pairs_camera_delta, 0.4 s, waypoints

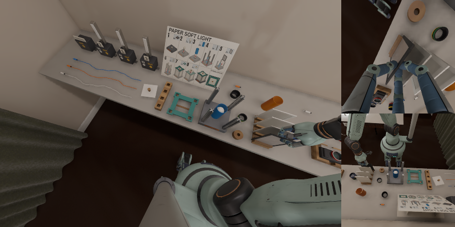R 543 117 546, 0 37 93, 36 -87 34, 2, tips 0 -10 147, 6 5 146, -6 5 146. Base. Camera 702, 0 -36 -93

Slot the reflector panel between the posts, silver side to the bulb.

position x=+0 y=-3 z=-8 grip=-2 thumb thumb_x=+0 thumb_y=+12 thumb_z=-6 index index_x=-11 index_y=-8 index_z=-7 middle middle_x=+12 middle_y=-9 middle_z=-8 | base forward=+0 left=+0 turn_left=+0.0
